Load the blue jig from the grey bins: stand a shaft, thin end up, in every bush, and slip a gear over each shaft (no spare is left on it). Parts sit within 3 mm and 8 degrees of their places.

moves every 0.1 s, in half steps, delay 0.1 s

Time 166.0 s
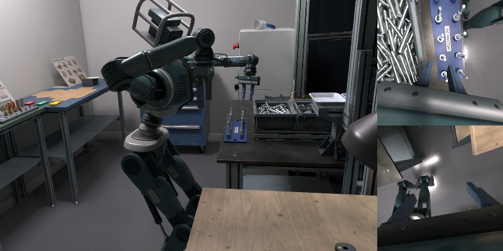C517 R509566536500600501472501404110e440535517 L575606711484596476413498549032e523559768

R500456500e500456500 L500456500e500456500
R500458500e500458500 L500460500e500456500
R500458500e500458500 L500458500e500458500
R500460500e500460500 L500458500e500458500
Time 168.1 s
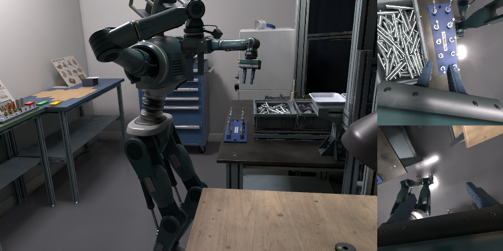C517 R500546540500600501467501406110e431514523 L576586711483596477416498554032e526536770

B479522463
B477525459
B475528455
B473530452
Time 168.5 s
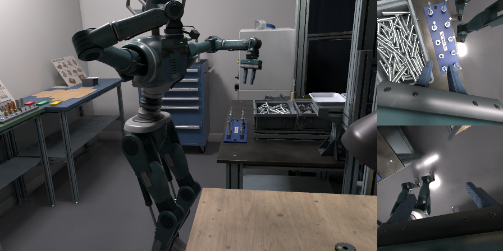C517 R483546547500600501457501410110e412514539 L576585709481596479422498563032e533536774

B471532448
B469534445
B467537442
B466538440
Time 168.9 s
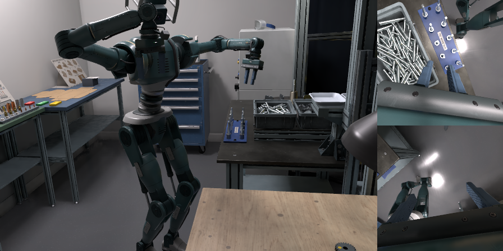C517 R457546564500600501442501418110e383514572 L577585707477596483434498575032e548536779

B465539437
B464540435
B464541434
B463542433
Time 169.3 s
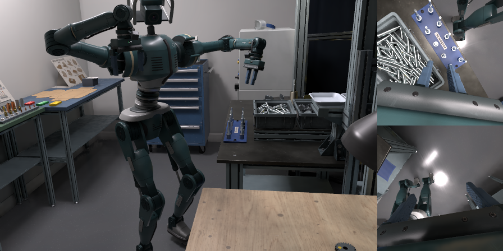C517 R432546587501600501428501431110e361514610 L577585705474596487449498586032e562536781

B462543432
B462543432
B462543432
B463542432
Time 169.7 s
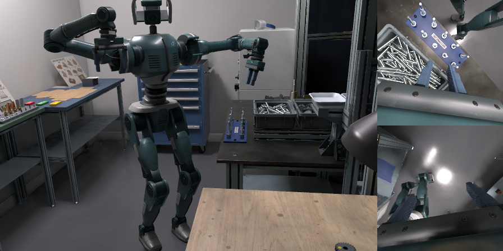C517 R414545613501600501417501445110e349514642 L577585703472596492465498594032e574536781

B464542433
B464541434
B464540437
B465539438
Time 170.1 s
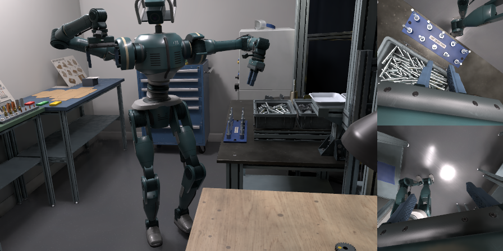C517 R397545649501600500407501464110e340514697 L577586700471596498487498599032e593536776

B467537440
B469535443
B470533446
B471531449
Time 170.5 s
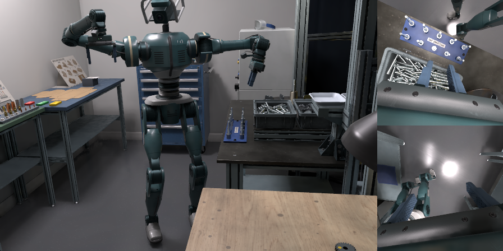C517 R391545676501600500402501479110e341514727 L577585699471596503503498600032e602536772

B473529453
B476527457
B478524461
B480521465
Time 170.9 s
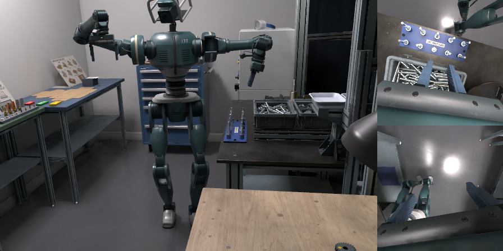C517 R389545701501600500400501494110e347514759 L576585697472596507517498599032e611536766

B482518470
B485515474
B488513479
B491510484
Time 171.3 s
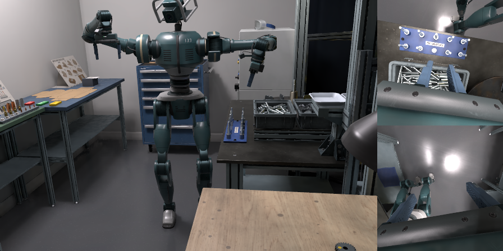C517 R389545719501600500400501504110e354514782 L575585696473596510527498596032e618536761

B494507489
B497503494
hold
hold
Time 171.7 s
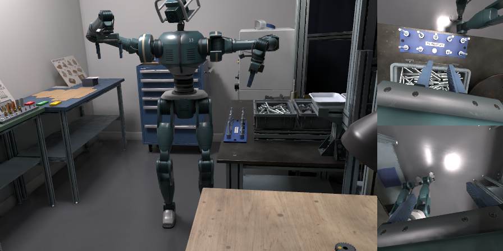C517 R390545724501600500400501507110e356514786 L575585696473596510530498595032e619536760

hold
hold
L518500498499500498517
L539498490499498496500
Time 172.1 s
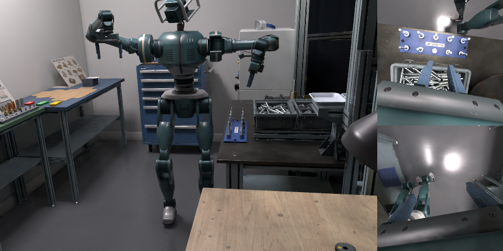C517 R390545724501600500400501507110e356514786 L575585696473596510530498595032e619536760

L569498485499496491500
L593498481498496487500
L610496477496496483500
L616496475494496484500
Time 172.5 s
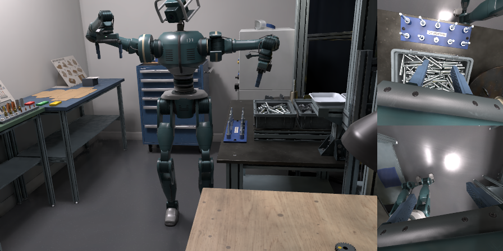C517 R390545724501600500400501507110e356514786 L591585692480598508527497596049e619537761

L619496475496496483500
L620496474496496483500
L619494473496496483500
L619496473495496482500
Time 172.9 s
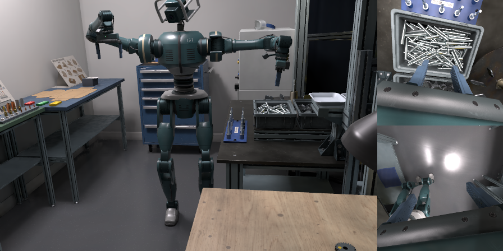C517 R390545724501600500400501507110e356514786 L617584687491599505524498597049e619536759

L619496473495494482500e489486469
L619494473493494483500e488484465
L615492473493496483500e484484455
L604496476494496484500
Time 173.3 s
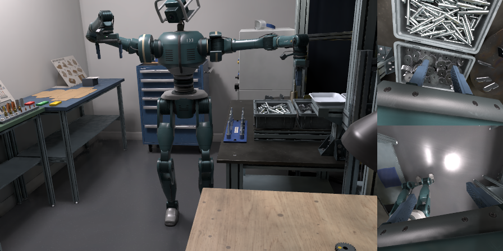C517 R390545724501600500400501507110e356514786 L642583681502600501520499598049e616533751

L580496480497498488500
L553496486496498491500
L526498492
hold
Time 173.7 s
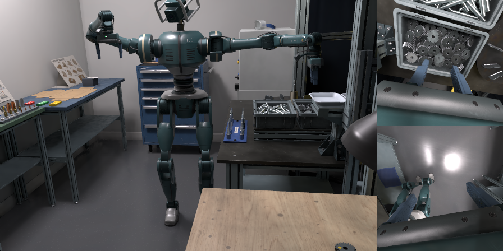C517 R390546724501600500400501507110e356514786 L656582678509600499518499598049e613532743

hold
hold
hold
hold
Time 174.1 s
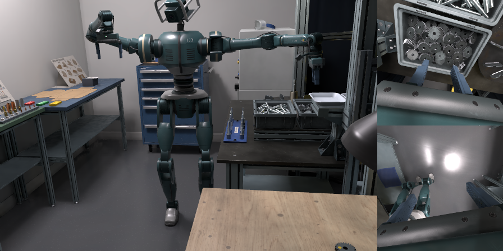C517 R390545724501600500400501507110e356514786 L657582678510599498518500598049e612532743

L498500501497484499500
L496500505494464499500
L492498510489436498500
L489498512483414500500
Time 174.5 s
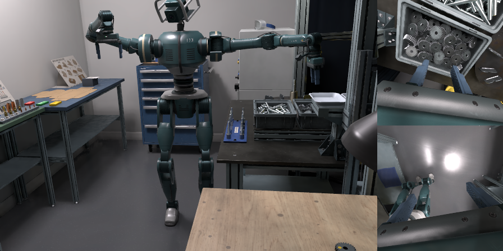C517 R390545724501600500400501507110e356514786 L656582679512599497492504600049e614533747

L486498512478402500500
L486498512477396501500
L485498513476396504500
L486498515476396504500
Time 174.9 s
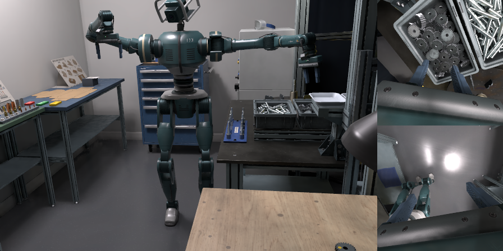C517 R390545724501600500400501507110e356514786 L654582681516598491434517573049e617535755

L486500515475396505500
L486500515472396509500
L486498515471396510500
L486498512471398510500
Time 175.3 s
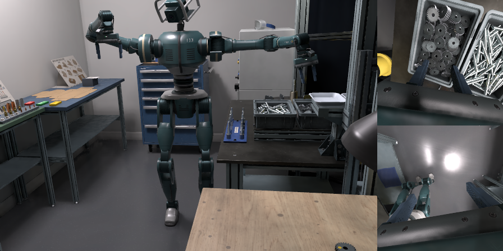C517 R390545724501600500400501507110e356514786 L651581684520597485402521503049e620537764

L486498512470400513500
L487498513470408513500
L491498511476428511500e501512523
L493500507484452508500e502510513
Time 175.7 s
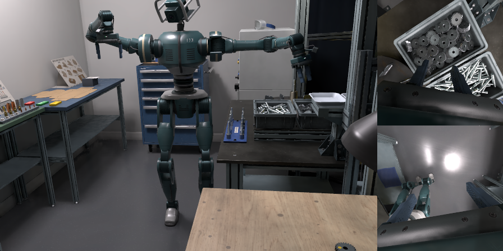C517 R390546724501600500400501507110e356514786 L648581687525595479426504432049e621540772

L497500502493476504500e501506504
L499500498498492501500
hold
L500500500
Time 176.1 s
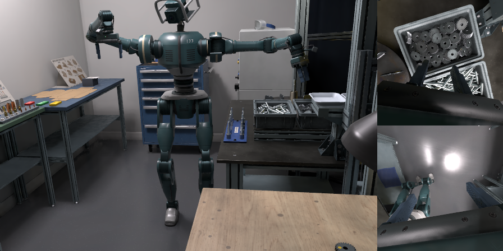C517 R390545724501600500400501507110e356514786 L647581687525594479434501425049e621541772

L502500499500500500500
L510506491497494499500
L524514479494488499500
L542526462490478500500
L557536449484470498500
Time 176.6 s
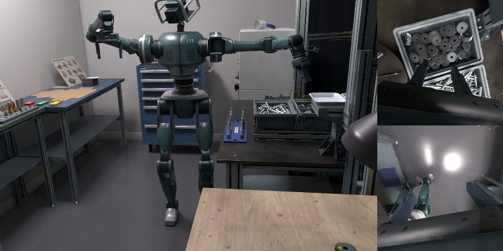C517 R390545724501600500400501507110e356514786 L650582685526594478438499422049e621540771

L565546442482466498500
L563552440482464498500
L555562441482464498500
L548570446480466499500
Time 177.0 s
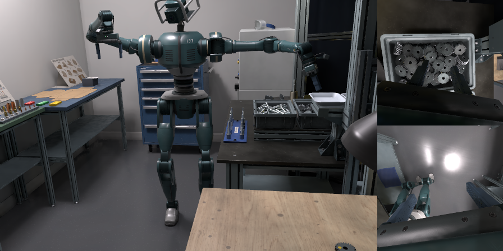C517 R390545724501600500400501507110e356514786 L662592674532591474458490410049e619539758

L535576455482472498500
L523578463487480499500
L511568473
L503552483497498499500
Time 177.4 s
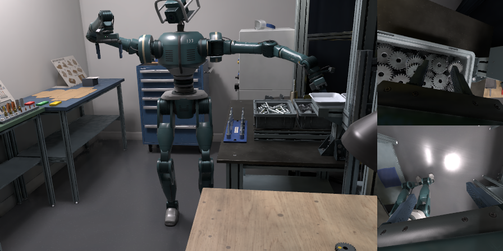C517 R390545724501600500400501507110e356514786 L670609663538588471478478405049e612545741

L500532493
L499518496499500498500
L499512498
L499512498500500500460
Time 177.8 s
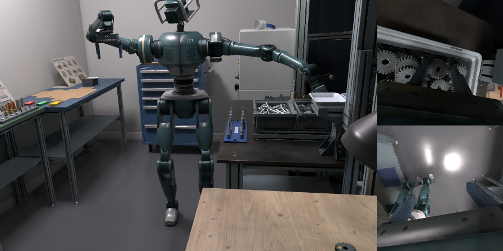C517 R390545724501600500400501507110e356514786 L670614661540587470478478405049e610548739

L499510498501500502460
L498508497501500502460
L498508497500500500490
L498506497498500501490
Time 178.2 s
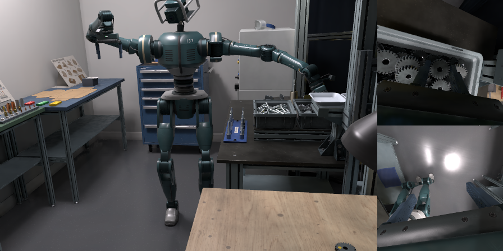C517 R390546724501600500400501507110e356514786 L671615662540587471479478405041e610548739

L498498497499502503490
L496484498501502502500
L487454499508500497500
L475428502513500494500
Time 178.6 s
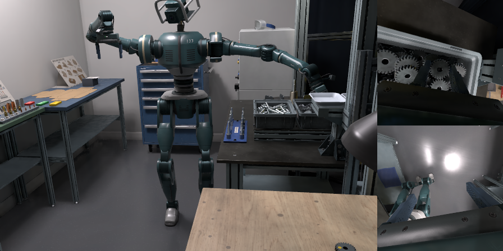C517 R390545724501600500400501507110e356514786 L670614661539587471478478405041e611547740

L452422504520500491500
L437430504527498489500
Re500500500 L440450500522498490500e494470492
L452472501514500493500
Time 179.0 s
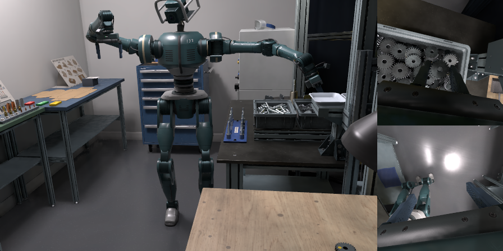C517 R390545724501600500400501507110e356514786 L660597662546588485478495403041e612538741

L475490502508500497500
hold
hold
hold
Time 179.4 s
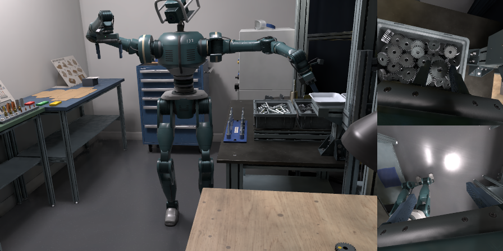C517 R390545724501600500400501507110e356514786 L655595662548587489478500402041e612537741

hold
hold
L478500500499496503500
L451500499497490507500
L417498498495482513500
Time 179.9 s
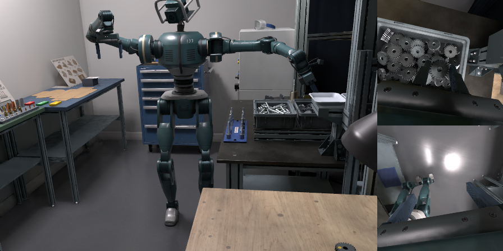C517 R390545724501600500400501507110e356514786 L653595662547588490479500402041e612537741

L391500499493474519500
L374502498493470522500
L364506498494468523500
L362508499497468524500
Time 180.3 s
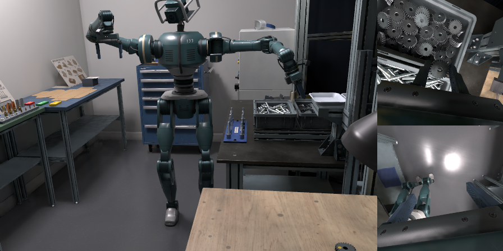C517 R390545724501600500400501507110e356514786 L628595662536593493499493400041e611537740

L362510499497468524500e484492472
L364514498497466521500
L361518497497466521500
L364526498500466522500
